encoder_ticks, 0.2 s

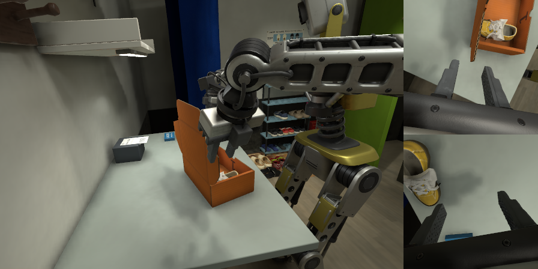R joints 108 90 -114 123 -98 76 29, 355 -380 101, 17 2 -99, -7 100 1, 78. L joints 104 56 -100 89 119 -74 -50, 496 226 210, 8 -45 -89, -98 -17 0, 36. Torso joints 426. Base. Camera 617 600 412, -20 -91 -36, -97 24 -7
3273,3076,746,3442,931,2911,2381,78,3235,2688,913,3066,3396,1205,1481,36,426,0,0,2048

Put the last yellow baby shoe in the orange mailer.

3304,3175,714,3407,914,2922,2293,78,3236,2687,913,3065,3396,1204,1482,36,425,0,0,2048
